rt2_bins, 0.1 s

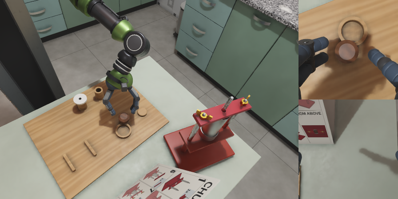R 525 -386 229, 57 -5 -82, -9 -100 1, 126, tips 0 -75 146, 12 74 147, -12 74 147. L 452 120 85, 41 -29 -87, -58 -82 0, 54, tips 0 36 146, 12 -34 147, -12 -35 147. Base. Camera 738 -138 677, -34 49 -80, 76 65 8

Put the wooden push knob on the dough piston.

0 128 128 128 128 128 128 0 128 128 128 128 128 128 128 128 128 128 128 122 128 128 128 146 128 128 128 128 128 128 128 128 128 128 128 128
